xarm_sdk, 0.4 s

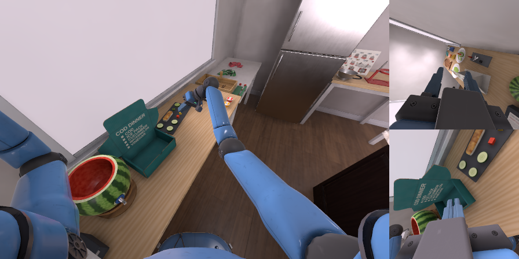R 711 81 260, 9 70 -71, 38 -68 -62, 4. L 180 640 568, -69 62 -37, 41 -10 -91, 50. Base. Camera 111 1 712, 70 0 -72, 0 -100 0
right.set_servo_cartesian([710.5, 81.3, 260.2, -138.7, -18.9, 13.2])
right.set_gripper_position(39)
left.set_servo_cartesian([180.4, 639.8, 568.4, -112.4, -10.7, 52.2])
left.set_gripper_position(455)
base.move(0.0, 0.0, 0.0)

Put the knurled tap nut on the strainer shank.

right.set_servo_cartesian([713.1, 76.7, 263.3, -137.7, -19.0, 12.5])
right.set_gripper_position(65)
left.set_servo_cartesian([120.3, 703.0, 529.4, -113.0, 6.1, 49.4])
base.move(0.1, 0.0, 0.0)
